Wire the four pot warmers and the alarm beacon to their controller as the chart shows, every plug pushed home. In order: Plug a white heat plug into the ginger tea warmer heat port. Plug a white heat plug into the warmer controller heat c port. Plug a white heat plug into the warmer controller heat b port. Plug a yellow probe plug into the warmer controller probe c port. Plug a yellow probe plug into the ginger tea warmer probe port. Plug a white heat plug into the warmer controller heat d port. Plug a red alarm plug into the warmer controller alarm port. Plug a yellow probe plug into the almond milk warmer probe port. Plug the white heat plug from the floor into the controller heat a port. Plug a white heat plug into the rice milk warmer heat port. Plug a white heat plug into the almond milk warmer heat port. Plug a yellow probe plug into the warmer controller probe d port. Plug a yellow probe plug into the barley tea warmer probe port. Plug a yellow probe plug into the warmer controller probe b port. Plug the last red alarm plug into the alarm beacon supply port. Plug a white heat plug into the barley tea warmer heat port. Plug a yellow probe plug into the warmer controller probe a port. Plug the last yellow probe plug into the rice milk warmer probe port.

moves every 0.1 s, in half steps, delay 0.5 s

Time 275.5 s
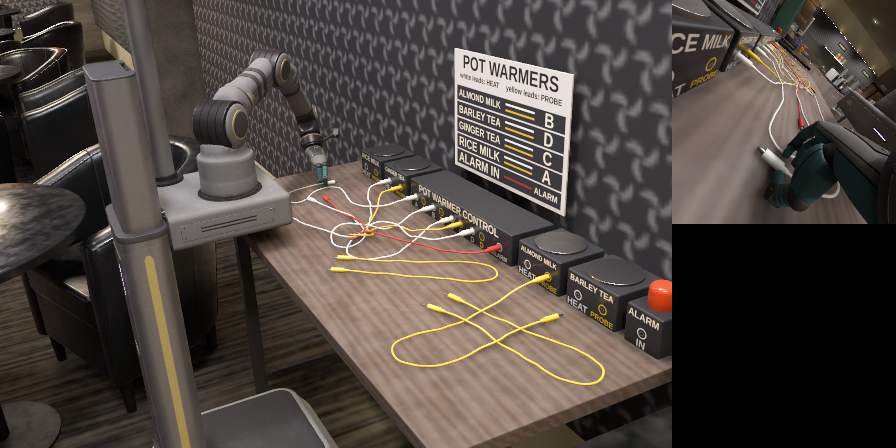C524 R478675719511599491511490401011t514523591i515556592m505536562e451584689

Ri501495500
Ri501495500
Rt501501500i501495500
Rt501499499i500498498
Rt501502498i501497497m500500498
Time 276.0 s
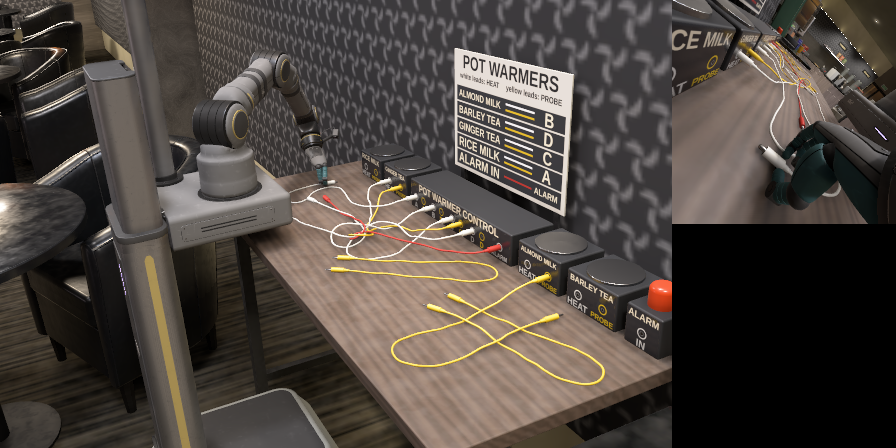C524 R478676720511599491511490401005t514527591i515552592m505536562e451584689

Rt501504497i501496496m500500497
Ri500496498
Rt500506498i500495499m500500497
Rm500500497
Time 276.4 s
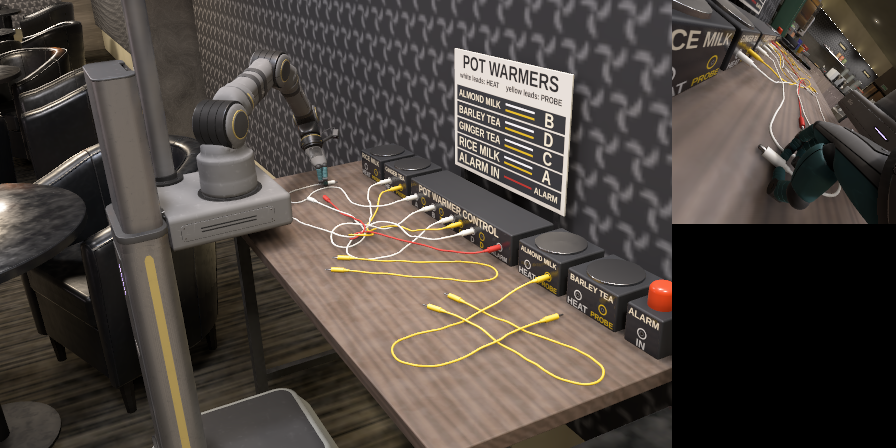C524 R478675719511599491511490401003t514527591i516549593m505536562e451584689

Ri501495498
Rt500506498i501494497m500500497
Rt501506498
hold
